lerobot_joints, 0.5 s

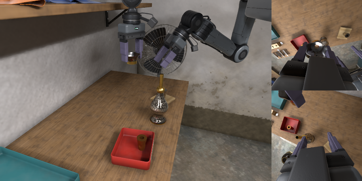R joints -7 12 -33 134 -4 -86 15, 393 -42 253, 53 26 -80, 44 -90 -1, 72. L joints 104 14 -113 91 -70 14 134, 498 59 295, 0 0 -100, -54 -84 0, 63. Torso joints 614. Base. Camera 334 710 488, 20 -87 -45, -97 -23 1
{"right_j1.pos": -6.6, "right_j2.pos": 11.7, "right_j3.pos": -32.9, "right_j4.pos": 133.5, "right_j5.pos": -4.1, "right_j6.pos": -85.6, "right_j7.pos": 14.6, "right_grip.pos": 77, "left_j1.pos": 104.3, "left_j2.pos": 14.2, "left_j3.pos": -113.4, "left_j4.pos": 91.4, "left_j5.pos": -69.9, "left_j6.pos": 13.6, "left_j7.pos": 133.7, "left_grip.pos": 67, "t1.pos": 613.7, "forward.pos": 0.0, "left.pos": 0.0, "turn_left.pos": 0.0}

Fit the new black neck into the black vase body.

{"right_j1.pos": -27.0, "right_j2.pos": 13.2, "right_j3.pos": -16.5, "right_j4.pos": 133.7, "right_j5.pos": -6.7, "right_j6.pos": -67.5, "right_j7.pos": 9.0, "right_grip.pos": 77, "left_j1.pos": 104.4, "left_j2.pos": 14.0, "left_j3.pos": -113.3, "left_j4.pos": 91.1, "left_j5.pos": -69.9, "left_j6.pos": 13.7, "left_j7.pos": 133.7, "left_grip.pos": 57, "t1.pos": 613.3, "forward.pos": 0.0, "left.pos": 0.0, "turn_left.pos": 0.0}
